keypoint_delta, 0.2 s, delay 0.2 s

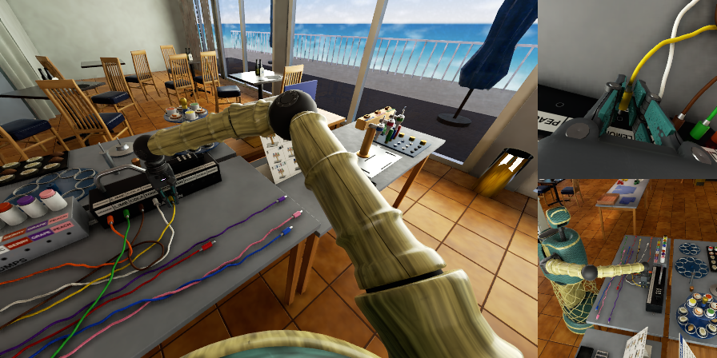R -390 548 561, 0 100 -1, -80 0 -60, 16. Base. Camera 1428, 0 62 78, 100 0 0

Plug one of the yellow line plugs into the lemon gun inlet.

R494498505487500491512500510 B500500500
